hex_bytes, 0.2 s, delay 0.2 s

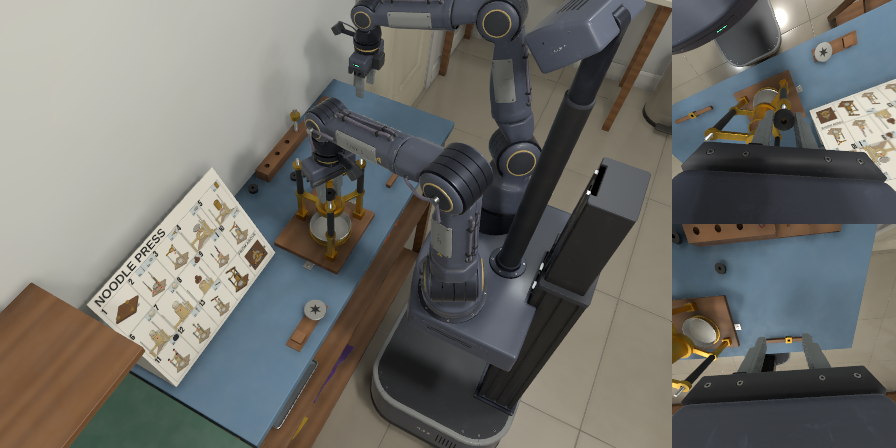R 71 1010 1194, 0 100 0, 48 0 88, 52. L -21 994 812, 0 100 -1, -84 0 -55, 29. Base. Camera 2077, -1 81 59, 100 1 0

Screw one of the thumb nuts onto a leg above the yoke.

80080080080080080087E80F80680A800800800FF9800800800
